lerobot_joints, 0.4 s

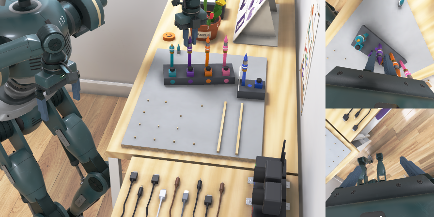R joints 128 50 -101 114 -60 97 -116, 368 -195 1089, 0 0 -100, 0 -100 0, 110. L joints 33 107 -37 108 -77 83 162, 316 507 954, -1 -1 -100, 44 90 -1, 23. Torso joints 344. Base. Camera 1330 -985 1967, -49 64 -59, 80 60 -1
{"right_j1.pos": 128.2, "right_j2.pos": 49.7, "right_j3.pos": -100.8, "right_j4.pos": 113.9, "right_j5.pos": -60.2, "right_j6.pos": 97.3, "right_j7.pos": -116.2, "right_grip.pos": 100, "left_j1.pos": 33.2, "left_j2.pos": 107.3, "left_j3.pos": -37.3, "left_j4.pos": 108.5, "left_j5.pos": -76.8, "left_j6.pos": 83.2, "left_j7.pos": 161.7, "left_grip.pos": 21, "t1.pos": 343.9, "forward.pos": 0.0, "left.pos": 0.0, "turn_left.pos": 0.0}

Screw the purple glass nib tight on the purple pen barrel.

{"right_j1.pos": 128.2, "right_j2.pos": 49.7, "right_j3.pos": -100.8, "right_j4.pos": 113.9, "right_j5.pos": -60.2, "right_j6.pos": 97.3, "right_j7.pos": -116.2, "right_grip.pos": 100, "left_j1.pos": 33.2, "left_j2.pos": 107.3, "left_j3.pos": -37.3, "left_j4.pos": 108.5, "left_j5.pos": -76.8, "left_j6.pos": 83.2, "left_j7.pos": 161.8, "left_grip.pos": 13, "t1.pos": 343.9, "forward.pos": -0.3, "left.pos": 0.1, "turn_left.pos": 0.0}
